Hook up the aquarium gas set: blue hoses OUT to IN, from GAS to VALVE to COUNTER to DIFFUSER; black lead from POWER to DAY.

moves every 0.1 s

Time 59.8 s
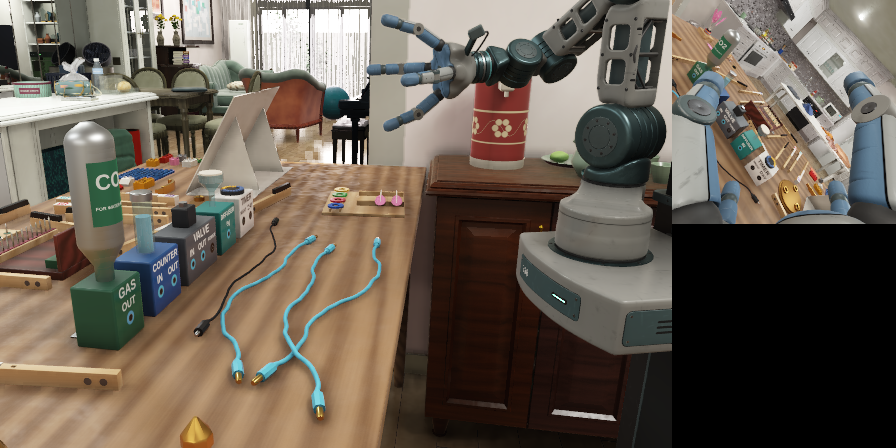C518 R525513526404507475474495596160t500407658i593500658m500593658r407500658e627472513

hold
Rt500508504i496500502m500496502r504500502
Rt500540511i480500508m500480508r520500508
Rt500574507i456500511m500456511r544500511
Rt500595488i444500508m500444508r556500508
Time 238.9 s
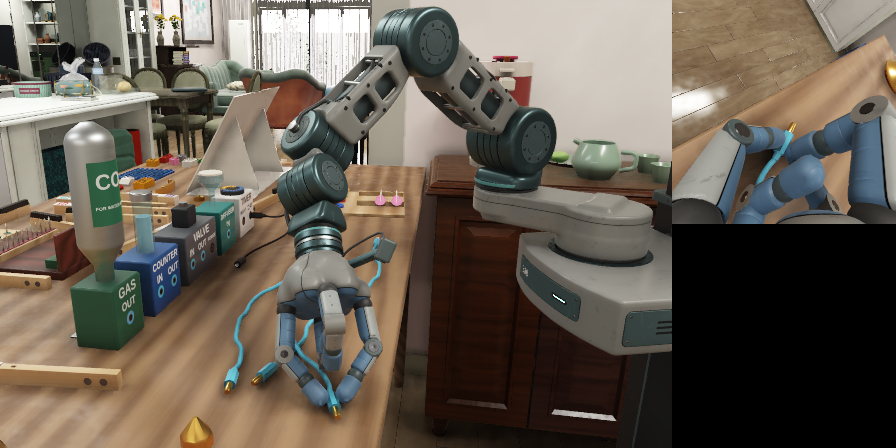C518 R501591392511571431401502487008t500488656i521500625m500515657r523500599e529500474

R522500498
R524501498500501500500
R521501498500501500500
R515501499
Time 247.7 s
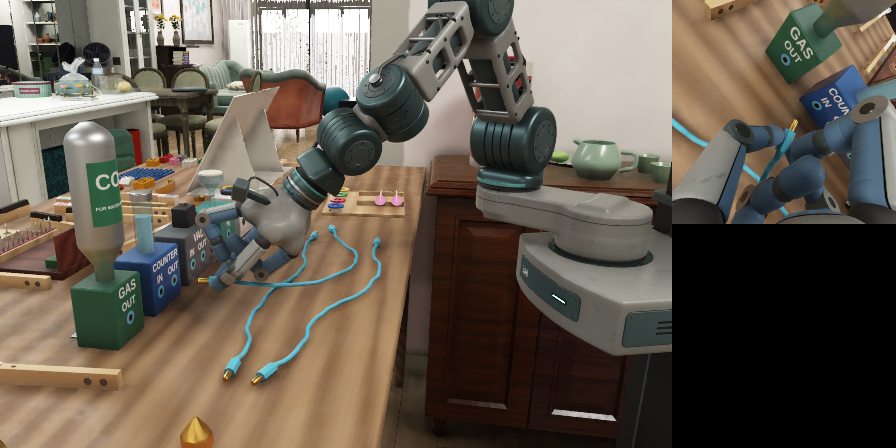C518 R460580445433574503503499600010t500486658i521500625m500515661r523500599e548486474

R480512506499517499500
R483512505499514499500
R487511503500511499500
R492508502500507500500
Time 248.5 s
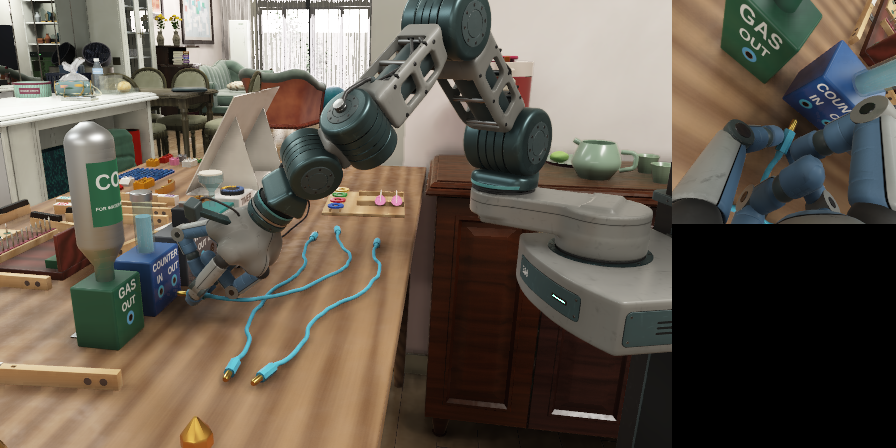C518 R452586447437576518527499596010t500486658i521500625m500515661r523500599e539494465

Rt500500499m500493496
hold
Rt500501498m500493496
Rt500503498
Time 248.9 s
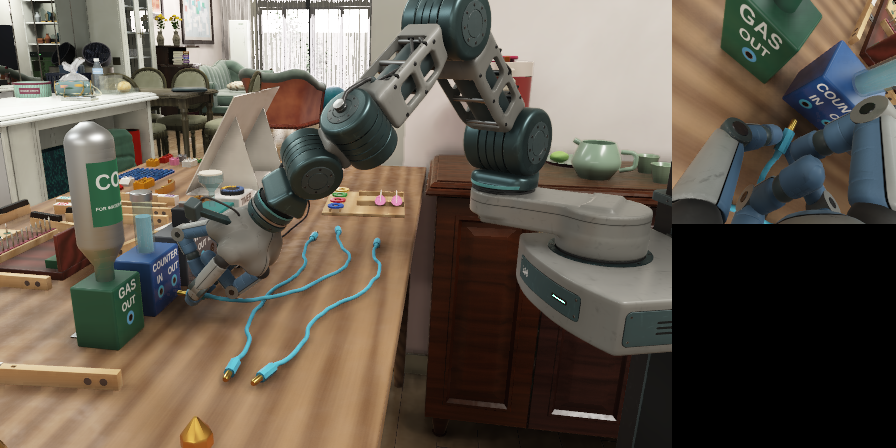C518 R452586447437576518527499596010t500484657i521500625m500513659r523500599e539494465

Rt500505498
Rt500507498m500493497
hold
hold
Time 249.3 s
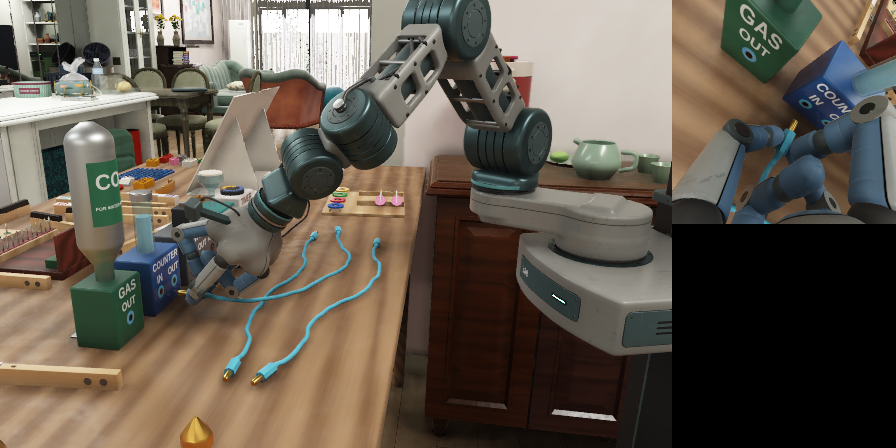C518 R452586447437576518527499596009t500486657i521500625m500515660r523500599e539494465

hold
R499500501
R498500501500501500500
R497500501
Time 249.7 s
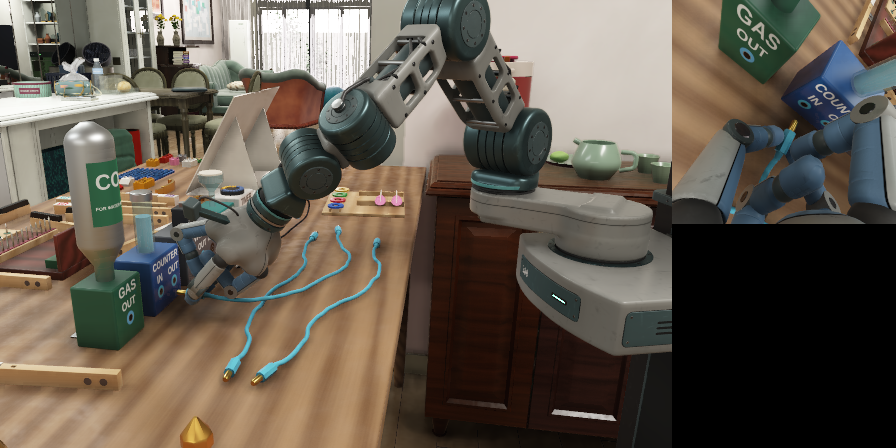C518 R451586448437576518527499596009t500486657i521500625m500515660r523500599e538494465

R496501500500501500500
R494501501500501500500
R493501502
R493500501
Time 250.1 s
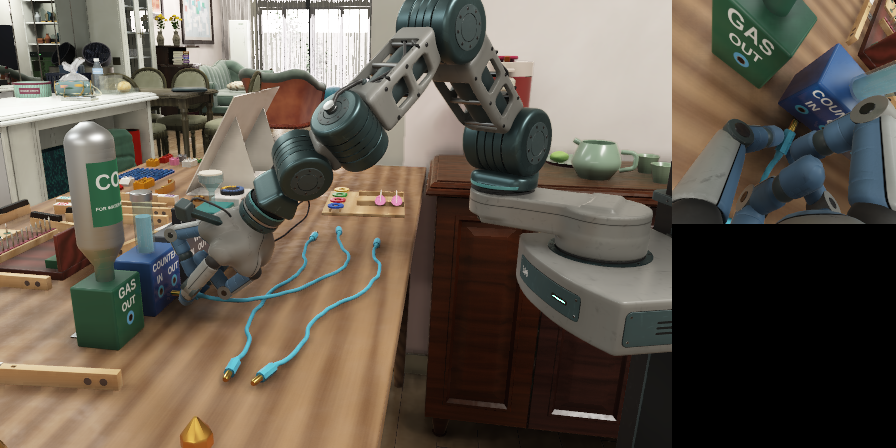C518 R449586448437576519529499596009t500486657i521500625m500515660r523500599e537495464

R493499501
R493500501
R493500502
R493500502
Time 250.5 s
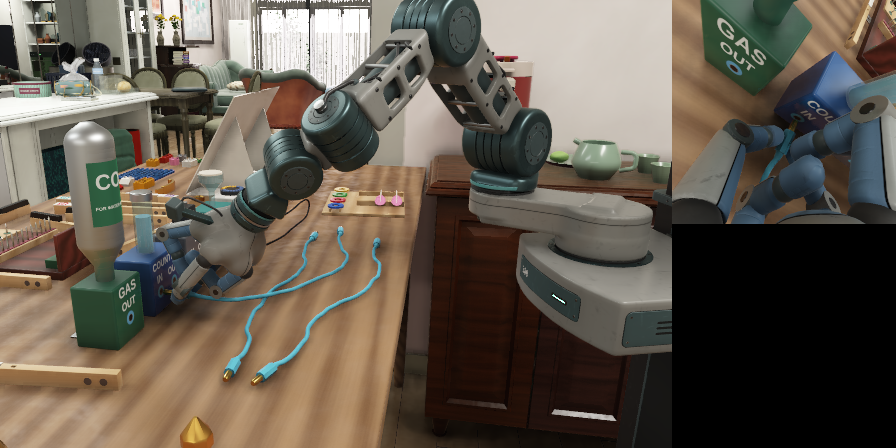C518 R446586449437576519528499596009t500486657i521500625m500515660r523500599e535496464

R494500501
R495500501
R496500501
R497499501500501501500
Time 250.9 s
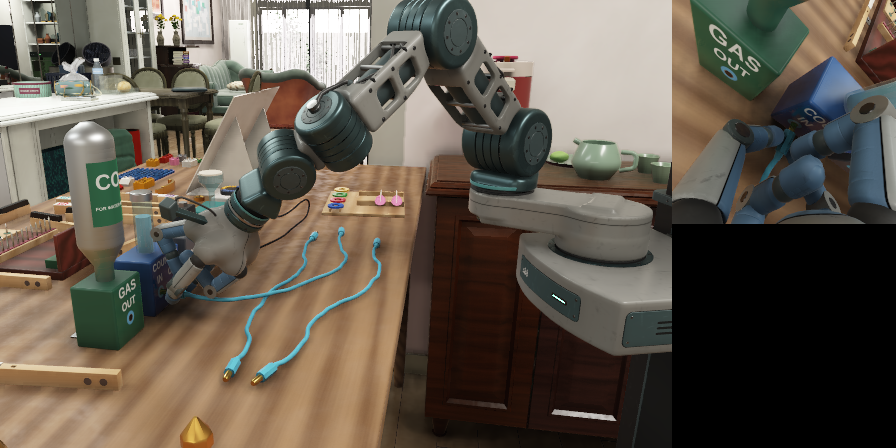C518 R444586449437576519528499596009t500486657i521500625m500515660r523500599e534496464

hold
R498500500t500499500
R498500500500500500500
hold
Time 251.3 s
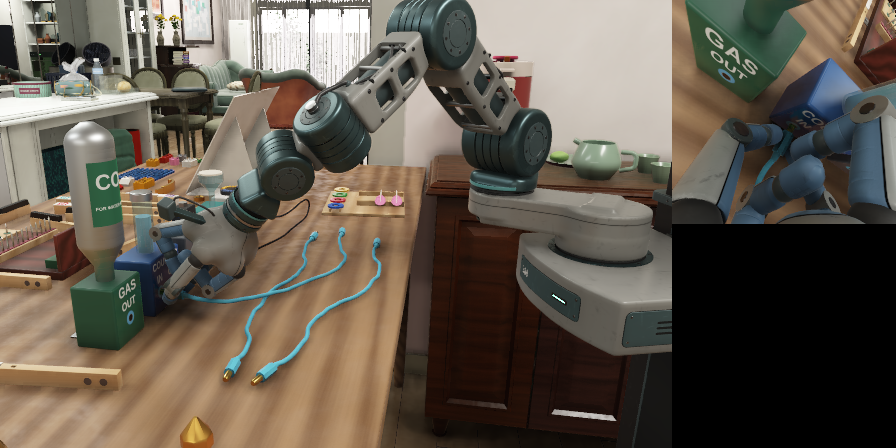C518 R443586449437575520529499596010t500484658i521500625m500513659r523500599e533497464

R500500500t500503499
Rt500505498
Rt500508498m500493496
R498500501
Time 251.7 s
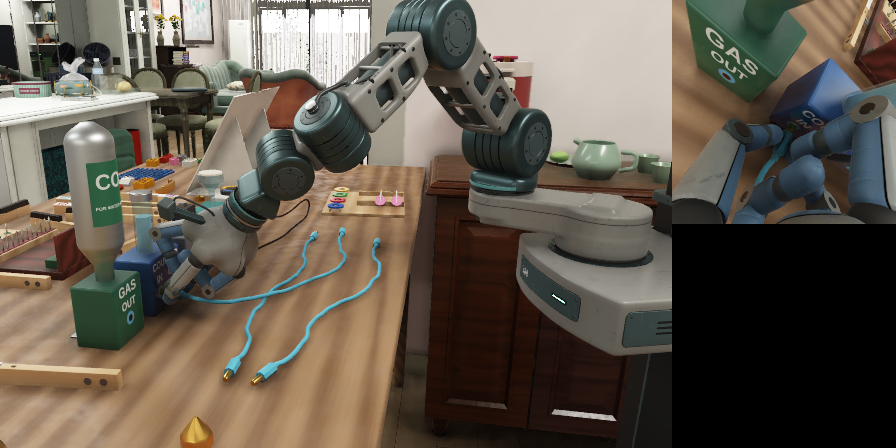C518 R443586449437575519529499596009t500485658i521500625m500514660r523500599e533497464

R497500501
R496500502t500501498
R496500502
Rt500501497
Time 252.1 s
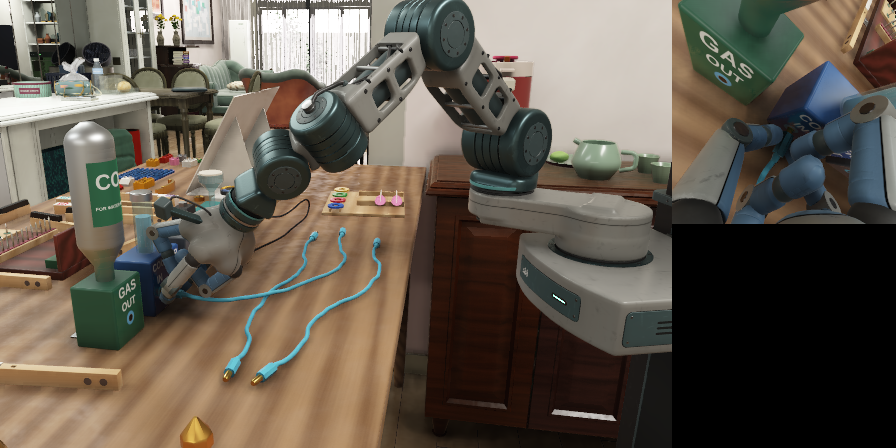C518 R442586450437575520529499596010t500484658i521500625m500513659r523500599e533497464

Rt500503497
R499500500t500505497
Rt500507498
Rt500500501m500504500
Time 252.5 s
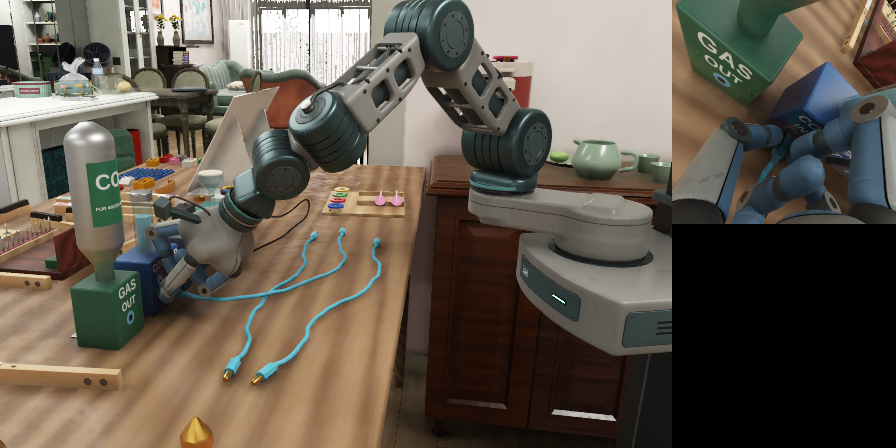C518 R442586450437575520529499596010t500485657i521500625m500514659r523500599e533497464

Rt500499502m500506500
Rt500498502m500506500
Rt500498501m500506500
Rt500500499m500503500
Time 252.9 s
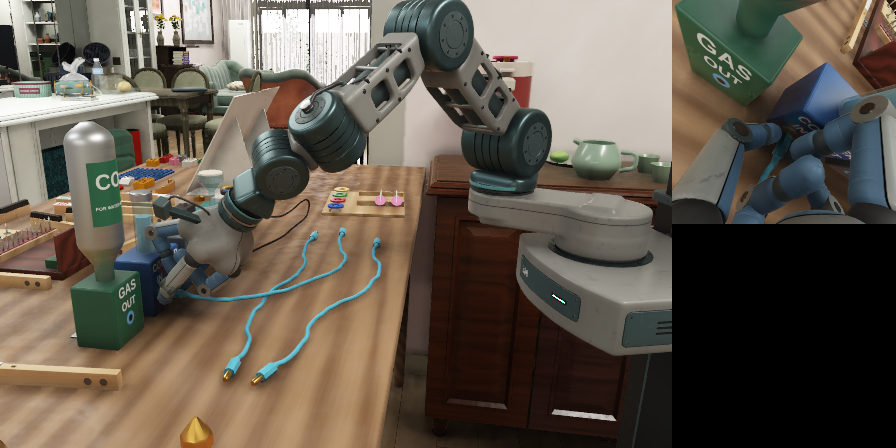C518 R442586450437575520529499596019t500483659i521500625m500521659r523500599e533497464

Rm500501500
Rt500501499m500500499
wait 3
R502500500500499501500
R504501500501498503500
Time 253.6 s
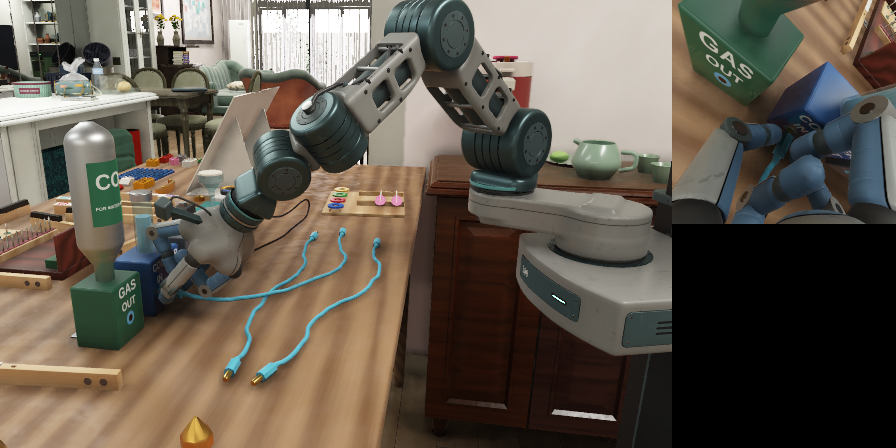C518 R442586450436575519528500596019t500484658i521500625m500521658r523500599e533497464

R507502500502496506500
R510502499502494509500
R512502499502494509500
R511503499502494508500
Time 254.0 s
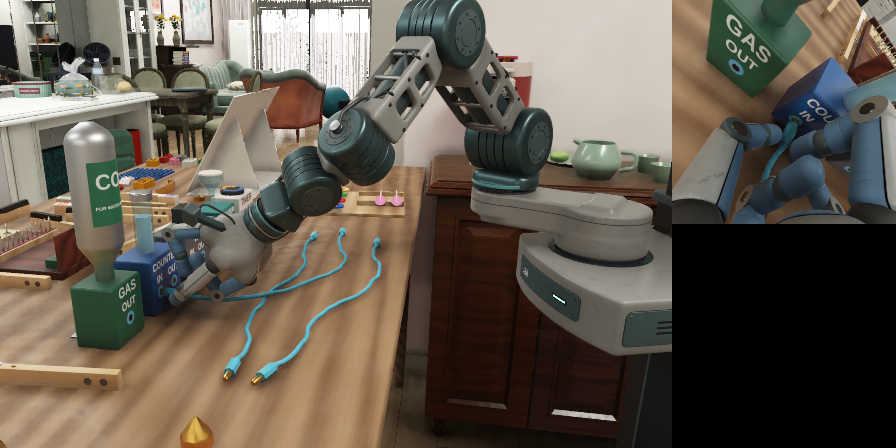C518 R446587449427566516521500598019t500484658i521500625m500521658r523500599e537497464

R508503499501496505500e508505502
R504502500500498503500e505503502
R502500500m500501500
hold
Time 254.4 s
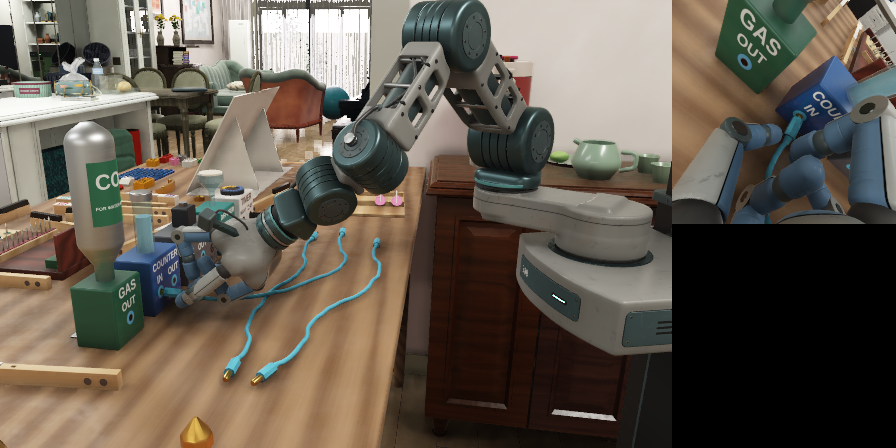C518 R448588449424563514518500598019t500484658i521500625m500522658r523500599e539497465

hold
hold
hold
Rt500507500m500494500
hold
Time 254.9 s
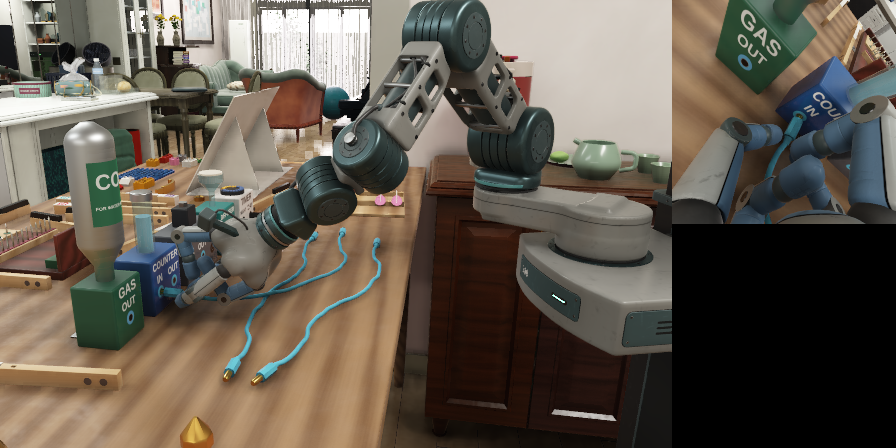C518 R448588449424563514518500598017t500485658i521500625m500521658r523500599e539497465

Rm500494500
Rm500494500
Rm500494500
Rm500494499
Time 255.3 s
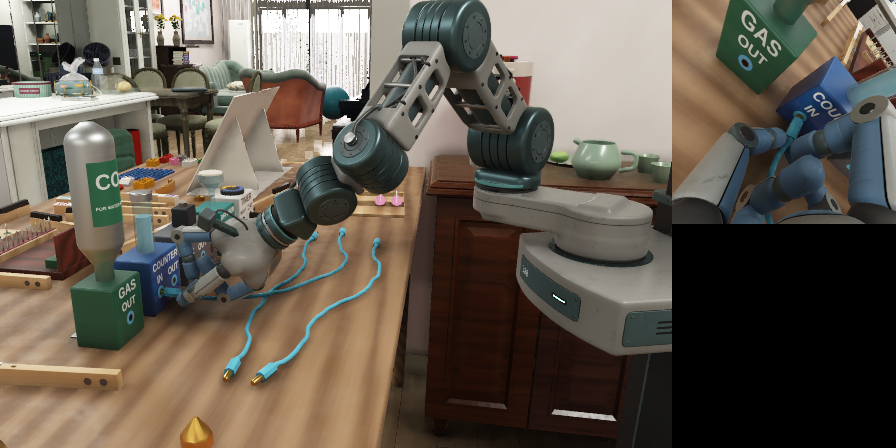C518 R448588449424563514518500598005t500490658i521500625m500514658r523500599e539497465

Rt500501499m500493498
Rt500502498m500491498
Rt500504497m500491497
Rt500506497m500490496
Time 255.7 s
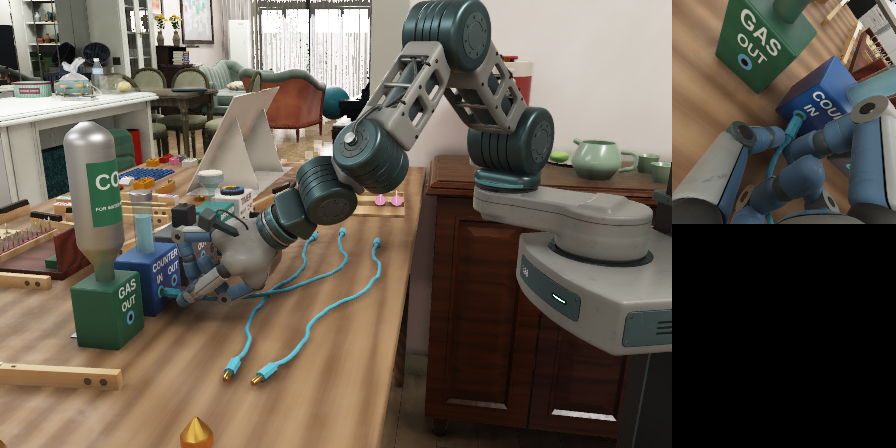C518 R448588449424563514518500598004t500488658i521500625m500511659r523500599e539497465

Rt500508496m500490494
Rt500510496m500491495
Rt500512495m500492495
hold
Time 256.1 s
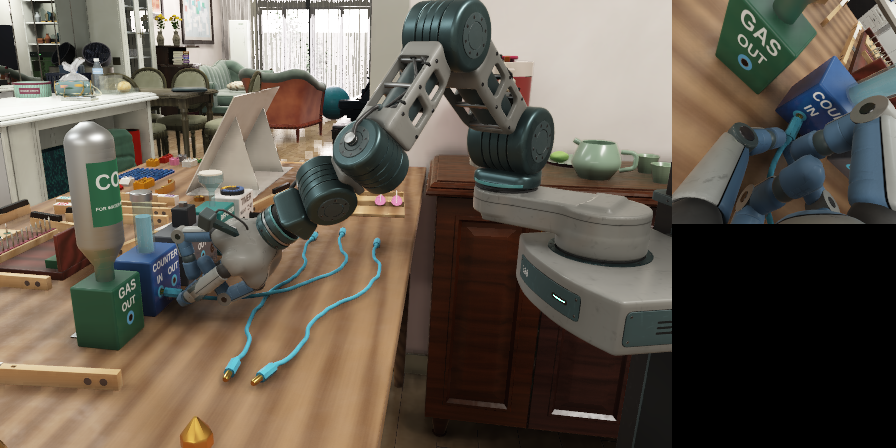C518 R448588449424563514518500598003t500490658i521500625m500512659r523500599e539497465

R499499500
R497498500
R495497501
R493497502
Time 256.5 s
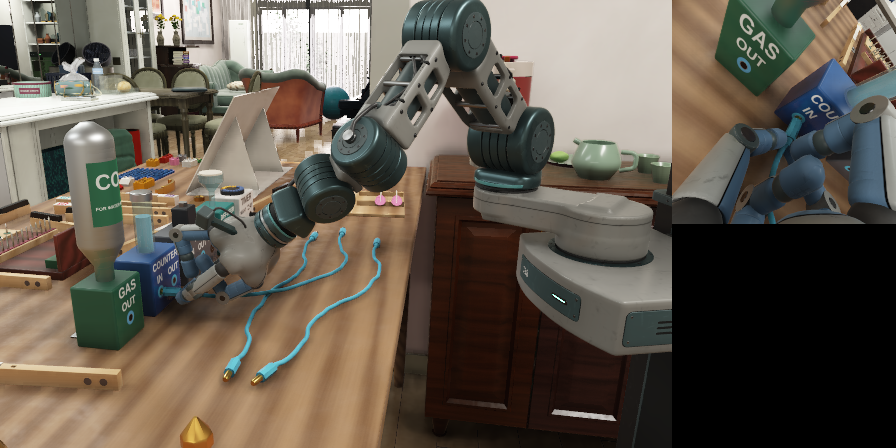C518 R447587449424563514518500598003t500491658i521500625m500513659r523500599e539497465

R491498503
R490499504
R488499505t500499500m500494498
R489499506t500498499m500491497
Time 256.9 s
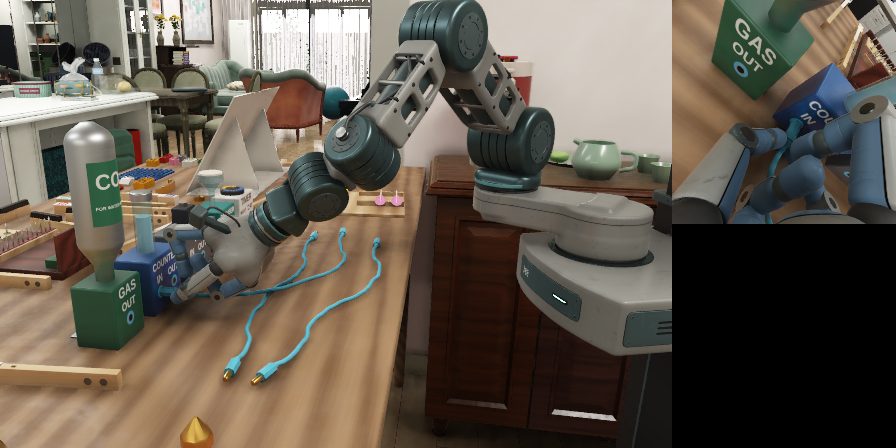C518 R445587449424564513517500599003t500490658i521500625m500512658r523500599e538498465

R490498506m500489496
Rm500489495
Rt500504499m500490495
R490498504t500508499
R491498503
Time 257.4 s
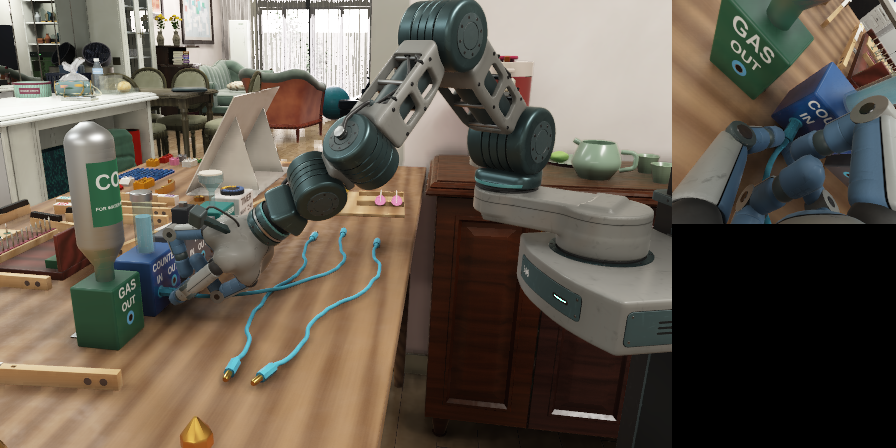C518 R445587449424564513517500599003t500488658i521500625m500510658r523500599e537498466

hold
R490498505t500504498m500499499
R491498505t500505497m500498498
R492499504t500506495m500496497
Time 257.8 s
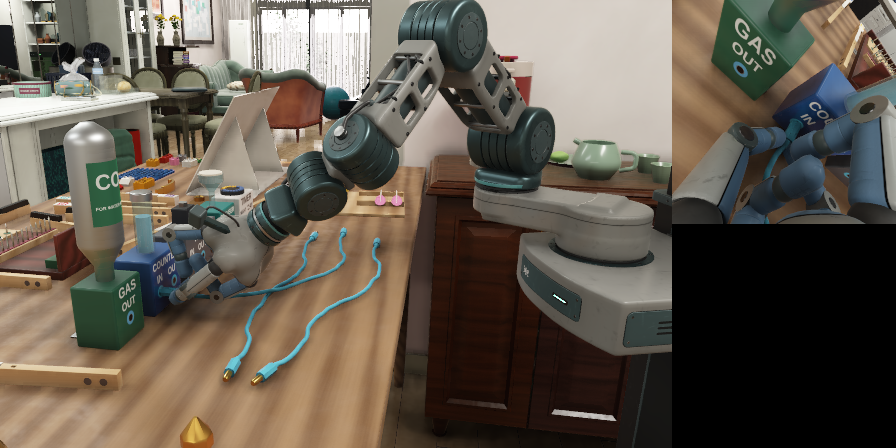C518 R445587449424564513517500599004t500489658i521500625m500512658r523500599e537498466

R495499503500500501500t500507495m500493496
R498499502t500507495m500491496
R499499501500500500500t500508496m500491497
R500499501
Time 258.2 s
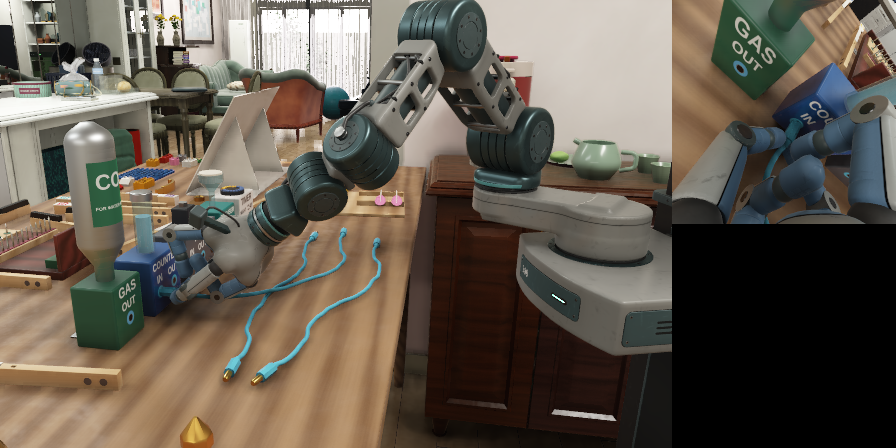C518 R445587449424564513517499599003t500489657i521500625m500511658r523500599e537497466

hold
R499500501
R499500500
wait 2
R499500501t500496500m500506500
Rt500494500
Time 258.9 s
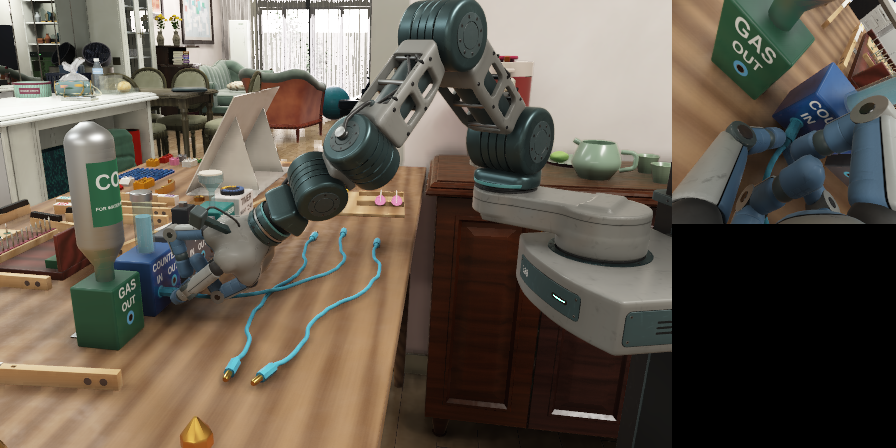C518 R445587449424564513517499599004t500489657i521500625m500512658r523500599e538497465

Rt500493500m500506500
Rt500497500m500506500
R500500500t500501500m500506500
Rt500503500m500506500
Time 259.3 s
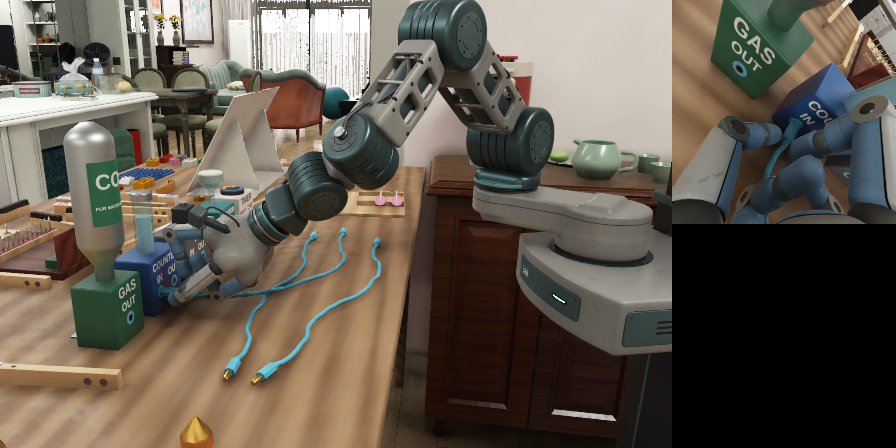C518 R445587449424564513517500599017t500483657i521500625m500520658r523500599e538497466

hold
Rt500502500
Rm500501499
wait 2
R501499500
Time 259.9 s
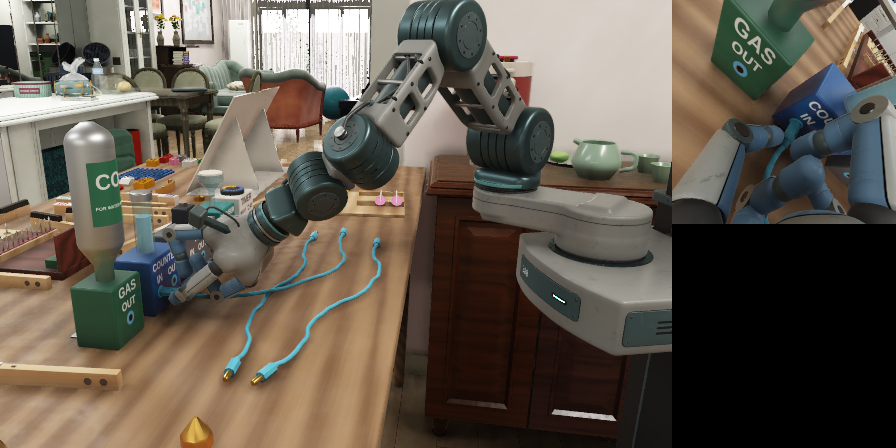C518 R445587449424564513517500599018t500486657i521500625m500524657r523500599e538497466

R503497499
R507492499500499500500
R511488498500497500500
R516484496500494499500
